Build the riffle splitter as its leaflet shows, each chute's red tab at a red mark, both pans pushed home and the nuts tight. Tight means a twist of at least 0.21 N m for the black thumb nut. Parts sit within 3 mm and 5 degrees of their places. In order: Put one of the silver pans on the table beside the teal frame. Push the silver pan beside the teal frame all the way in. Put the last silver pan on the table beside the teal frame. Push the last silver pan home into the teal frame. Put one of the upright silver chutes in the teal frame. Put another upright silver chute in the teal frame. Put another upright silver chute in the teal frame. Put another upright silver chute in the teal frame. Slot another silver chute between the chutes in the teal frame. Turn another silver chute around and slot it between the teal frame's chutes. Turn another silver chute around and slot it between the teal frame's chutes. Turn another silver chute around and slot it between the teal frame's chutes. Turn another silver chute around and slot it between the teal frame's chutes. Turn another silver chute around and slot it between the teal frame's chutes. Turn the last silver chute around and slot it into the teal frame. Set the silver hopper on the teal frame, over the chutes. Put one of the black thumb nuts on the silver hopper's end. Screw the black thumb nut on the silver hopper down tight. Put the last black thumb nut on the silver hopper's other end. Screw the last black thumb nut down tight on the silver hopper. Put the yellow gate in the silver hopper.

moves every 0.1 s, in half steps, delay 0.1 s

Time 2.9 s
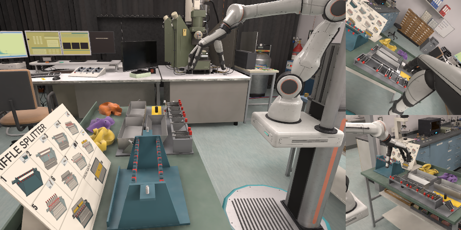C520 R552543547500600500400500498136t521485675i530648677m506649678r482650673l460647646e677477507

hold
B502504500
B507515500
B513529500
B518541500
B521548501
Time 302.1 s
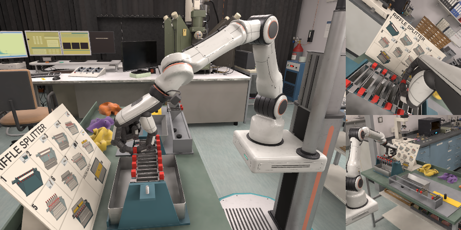C520 R475592408500600501400500492000t525551654i526579656m510564589r485561579l469560572e587498474

hold
R501500502
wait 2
Rt501504499i501496498
Rt500499500i500499500
Ri500501500
Rt500498500i500502500
Rt500498500i500502500
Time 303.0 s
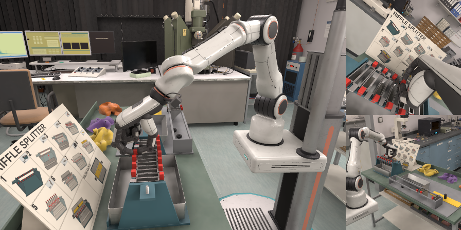C520 R475593408500600501400500492001t524549654i526580656m510564589r485561579l469560572e587498474

Rt500497500i499503500
Rt500492501i498509500m500499506r500500504l501498504
Rt500491501i499508500m500499508r500498505l500498504
Rt500491502m499500508r501496506l501497508
Rm499500508r500498508l500499505
R502492503m500499507l500500504
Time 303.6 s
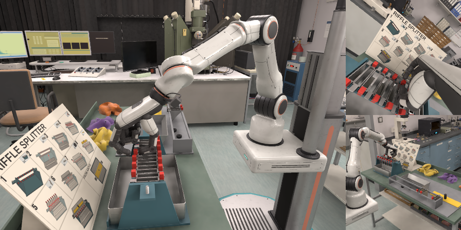C520 R474593408500600501400500492014t524541654i525590656m509563597r486558585l469557577e587498474

R502476503m500499505r500501505l501500502
R505466511500504500500t500498501i500501500r500500503l501500502
R508466523500512500500t500503500m500500501l501500502
R513476539500522500500t500504500m500500501r500500501l500500502
R518480553500530500500t500504499r500500501l500499501
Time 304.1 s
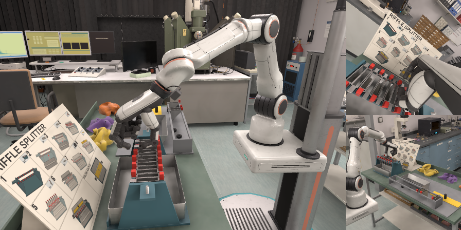C520 R475588410500600501400500496017t524538655i525591657m509562605r486557593l469557583e589497475

R521480565500536500500l501499501
R521482572500536500500l501499501
R523486580503538501500
R525490579503536498500
R522492571502536499500
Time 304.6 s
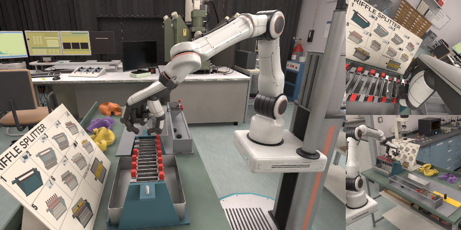C520 R480583427499600500404499528013t524542654i525591657m509562605r486557594l470555585e596493481

R519494562502538499500
R517496556503538498500
R516498554503538498500
R517498556502536499500
R519498559502536499500
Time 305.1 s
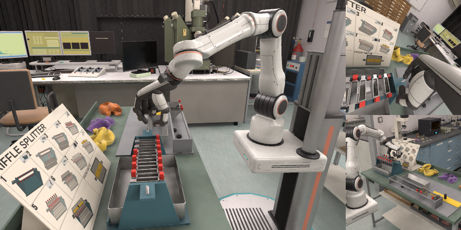C520 R485582444500600500420500560013t524542654i525591657m509562605r486557594l470555585e599492484

R520498563502538499500
R520500563503538498500
R520500563503536498500
R518500565502536499500
R520498568501538497500
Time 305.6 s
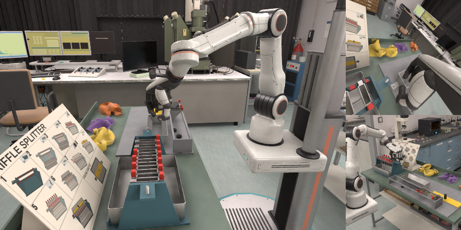C520 R491582460500600500445500584013t524542654i525591657m509562605r486557594l470555585e600492486

R521498565501538497500
R519500566502538499500
R519500566502536499500
R520500568502536499500
R521498565502538499500
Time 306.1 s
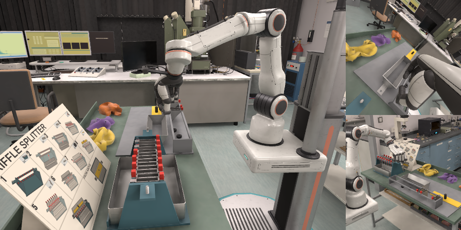C520 R496582478500600500477500597013t524542654i525591657m509562605r486557594l470555585e600491489

R521498565502538499500
R519500566502538499500
R519500566501538497500
R519500566501538497500
R519500566502536499500
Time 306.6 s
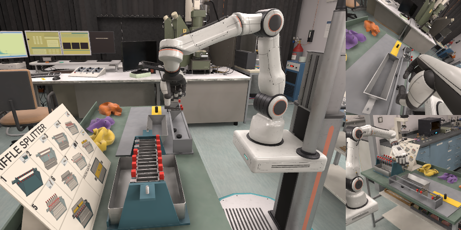C520 R501582496500600499513501599013t524542654i525591657m509562605r486557594l470555585e598492491

R521500565502536499500
R520498563502536499500
R519500566502538499500
R520500563501538497500
R519500562501538497500
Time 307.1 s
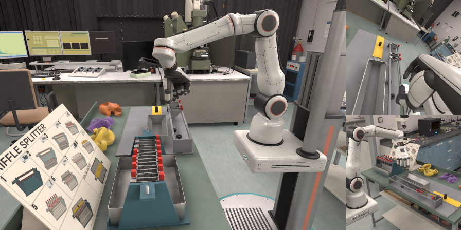C520 R506582513500600500546501589013t524542654i525591657m509562605r486557594l470555585e595492494

R518502560502536499500
R519506559502536499500
R519504555502536499500
R515506552502536499500
R517510556502536499500
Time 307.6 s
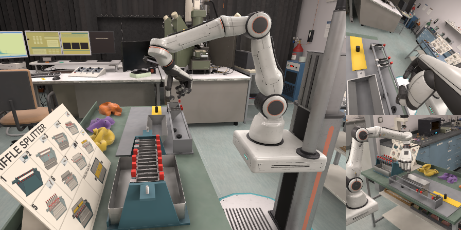C520 R511583529500600500574500567013t524542654i525591657m509562605r486557594l470555585e590494499

R521516565502538499500
R522522571500538500500
R522530574500536500500
R523538573502536499500
R521544565502536499500
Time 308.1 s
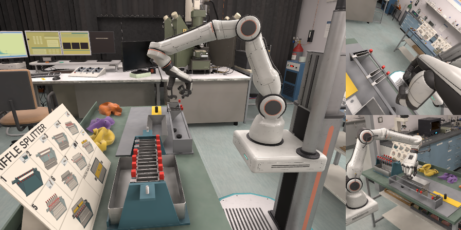C520 R516588547500600500593500538013t524542654i525591657m509562605r486557594l470555585e584496506

R519544555500534500500
R516540547501532502500
R513534535503524501500
R508530519
R504522507500502500500
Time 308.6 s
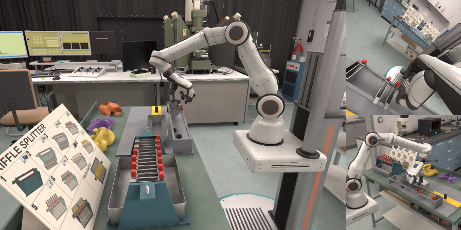C520 R521600561501600500600499508013t524542654i525591657m509562605r486557594l470555585e577501515

hold
hold
hold
hold
hold
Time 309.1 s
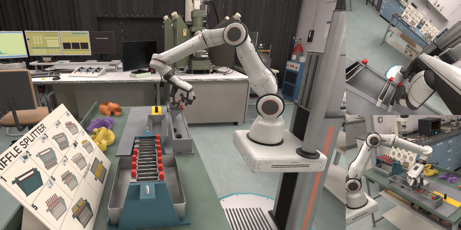C520 R521603562501600500600499507013t524542654i525591657m509562605r486557594l470555585e576502516

R501498497
hold
hold
hold
R500512500
R500526500
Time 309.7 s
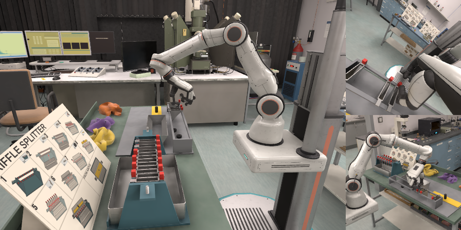C520 R521603562501600500600499507013t524542654i525591657m509562605r486557594l470555585e576502516

R502530499
R502524499
R502514499
R502504499498500501500
hold
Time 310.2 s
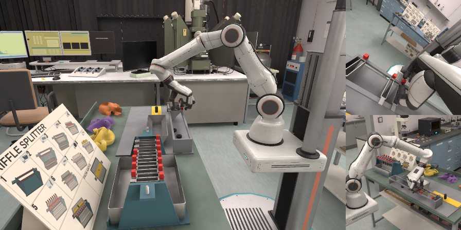C520 R520609562501600500600499507013t524542654i525591657m509562605r486557594l470555585e574504517

Rt500502501i500497500
Rt500504500i500495500
Rt500504500i500495500
Rt500503500i500495500
Rt500502500i501495500
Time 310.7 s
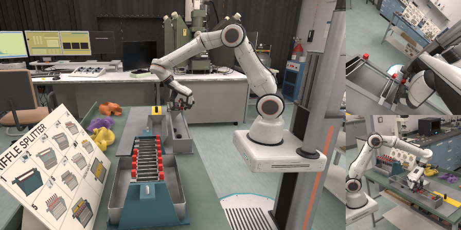C520 R521609562501600499600499507007t524546654i525587657m509562605r486557594l470555585e574504517

Rt500502500i501494500
Rt500503500i501494499
Rt500504500i500494499
Rt500499500i500499499
Rt501502499i501497498m500500499r500500498l500500499
Rt501505497i501494496m500500495r500500496l501500496
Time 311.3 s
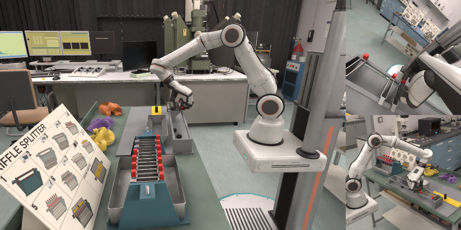C520 R521609562501600499600499507000t524549655i526580657m509562605r486557594l470555585e574504517

Rt501508496i501492496r500500496l501501496
Rt501507497m500500495r500500496l501501496
Rt500508497i501492497m500500496r500500496l501501496
Rm500500496r500501496
Rt501508497m500500496r500501496l500501497
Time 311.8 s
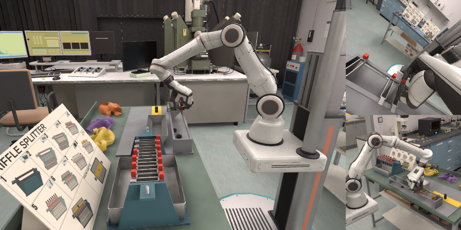C520 R521609562501600499600499507000t525550654i526578656m509562598r486557588l470556579e574504517

Rm500500496r500501496l500501497
R502494499m500500496r500501496l500501497
R502480499m500501496r499501496l500501497
R502460499
R500438500m500502498r499502498l500501499
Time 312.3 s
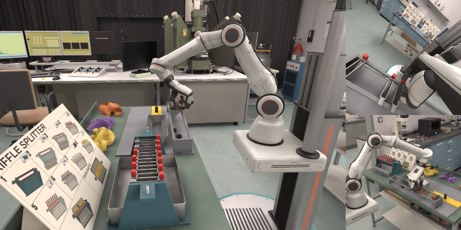C520 R521608562501600499600499507000t524550654i526578656m509562591r486558581l469558574e575503517

R501424497
R498418489500492500500
R495420477502482499500
R490426463502474499500
R487428454503468501500
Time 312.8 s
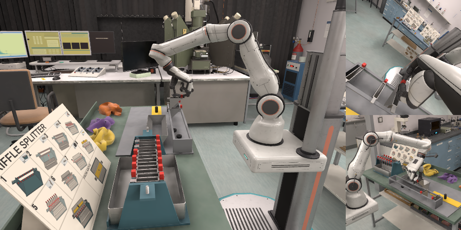C520 R520588559500600499599500513000t525550654i526578656m509564589r485560580l469559573e580499513

R486432452503464501500
R485432448503462501500
R483438444502462499500
R481446438503464501500
R480458437503464501500
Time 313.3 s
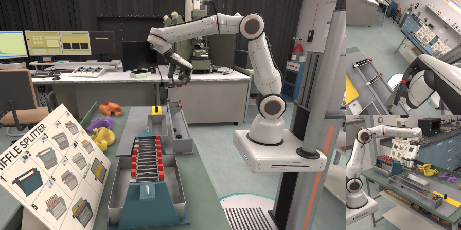C520 R515570546500600502589500546000t525550654i526578656m509564589r485560580l469559573e589494504

R482466435503462501500
R485476443501464502500
R486482449499464503500
R486486452499464503500
R485488450501464502500
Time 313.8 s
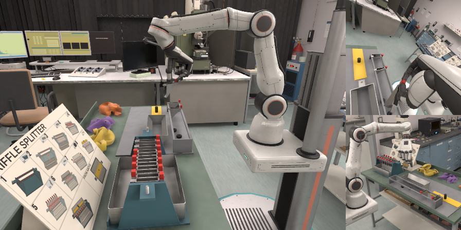C520 R510561530498600503568499573000t525550654i526578656m509564589r485560580l469559573e596492498

R485492448501464502500
R484494446500464504500
R485496443500464504500
R484498439499464503500
R482498440498464504500
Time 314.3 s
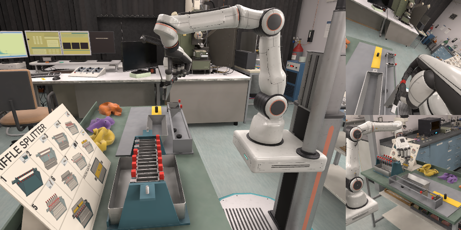C520 R505560515495600504539498592000t525550654i526578656m509564589r485560580l469559573e602491495

R481498441498462504500
R482498440499462506500
R482498440499464506500
R484498442498464504500
R482496443498462504500
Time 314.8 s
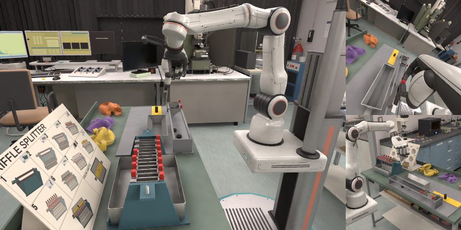C520 R499560498492600502505498600000t525550654i526578656m509564589r485560580l469559573e606490494

R484498442498464504500
R484498442498464504500
R481498441498462504500
R481498441496462505500
R482498443496464505500
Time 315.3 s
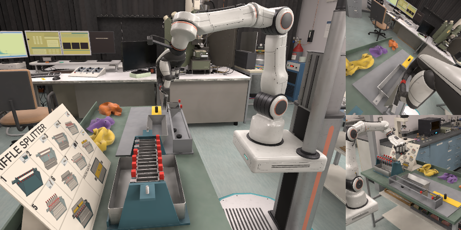C520 R493560481490600499469498595000t525550654i526578656m509564589r485560580l469559573e609490493

R482498443495464503500
R482498443497464502500
R481498445498464504500
R481498445496462505500
R482498447495464503500
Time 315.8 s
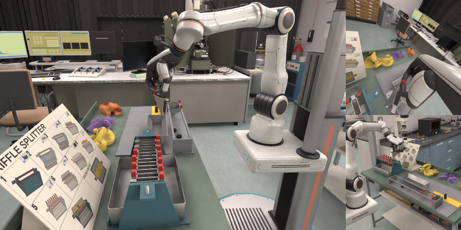C520 R488560464490599494439498579000t524550654i526578656m509564589r485560580l469559573e610489493

R482498447495462503500
R483500452495464503500
R485502455495464503500
R484502453495462503500
R481506448495462503500
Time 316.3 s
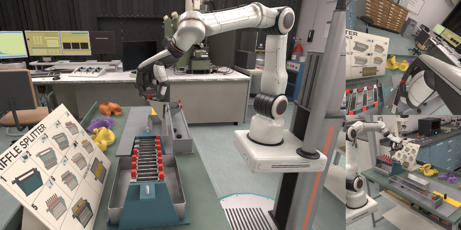C520 R483561449492599489415499553000t524550654i526578656m509564589r485560580l469559573e610489493

R478508440494464502500
R475514433494464502500
R473518429494464502500
R475524435494464502500
R477526443494464502500
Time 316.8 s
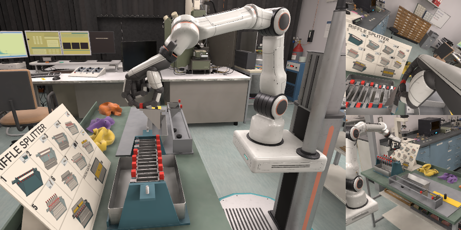C520 R477564432497599485402500520000t524550654i526578656m509564589r485560580l469559573e603491489

R482526454494468502500
R485524462494472502500
R490526478494482502500
R496526493
R498518501
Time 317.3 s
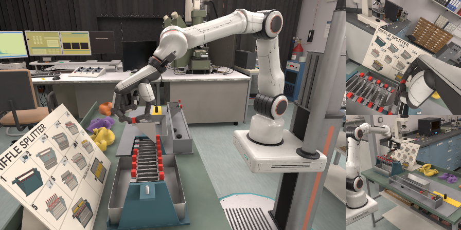C520 R472572419501598482400500492000t524550654i526578656m509564589r485560580l469559573e595493485

hold
R502498503
hold
hold
hold
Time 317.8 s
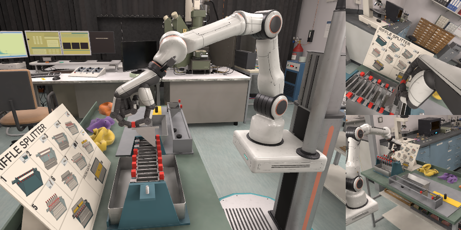C520 R472575418501598481400499492000t524550654i526578656m509564589r485560580l469559573e595493485

R500496504
R502496506
hold
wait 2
R502498506500502500500
R500498512501504502500
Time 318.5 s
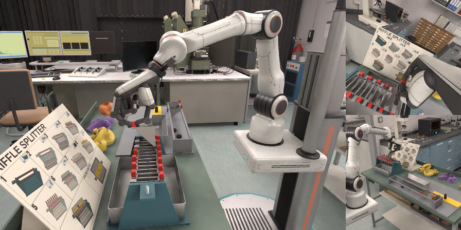C520 R472574419501598481400499493000t524550654i526578656m509564589r485560580l469559573e595493485

R501500509
R503502505
R502506503
R502506506
R500506507
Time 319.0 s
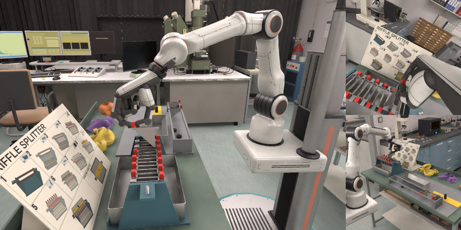C520 R472576420500598481400499494000t524550654i526578656m509564589r485560580l469559573e595493485

R501504509
R503504508
R502504506
R502504503502500499500
R503504501504500500500
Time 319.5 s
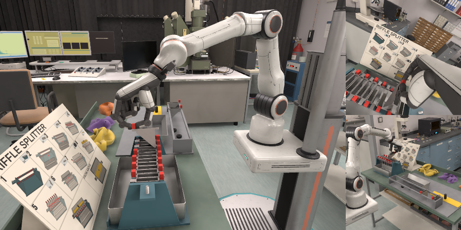C520 R472578421500598481400499494000t525550654i526578656m509564589r485560580l469559573e595493486

R505506492510500501500
R504508488514500503500
R503508486514500503500
R503508491511500502500
R502500496
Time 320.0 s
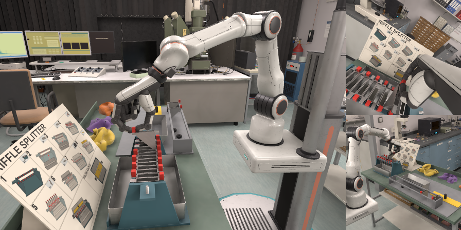C520 R472580419499600491400499494000t524550654i526578657m509564589r485560580l469559573e593494483

hold
hold
hold
hold
hold
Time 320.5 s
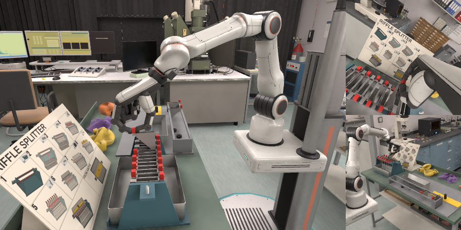C520 R472580419499600492400498494000t524550654i526578657m509564589r485560580l469559573e593494482

R502504496507500500500
R502514492513500501500
R503528491513500501500
R505536492510498501500
R508536497
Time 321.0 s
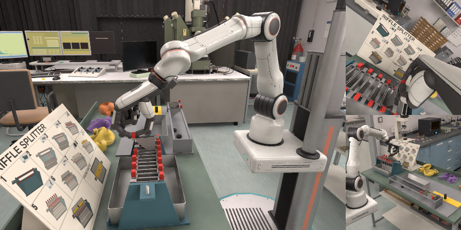C520 R472584417498600500400498494000t524550654i526578657m509564589r485560580l469559573e591495480

R507530503
R507520503
R507518503
R504514502
R502512503
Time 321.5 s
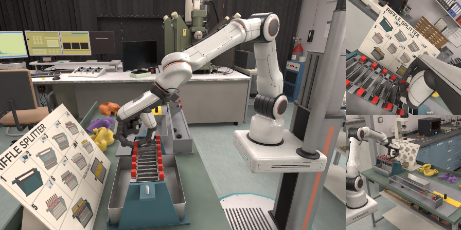C520 R473592417498600502400499493000t524550654i526578657m509564589r485560580l469559573e590496478

R501504502
hold
hold
Rt500506498i501494497r500501499
Rt500502499i500498499
Rt500499500i500501500r500499500
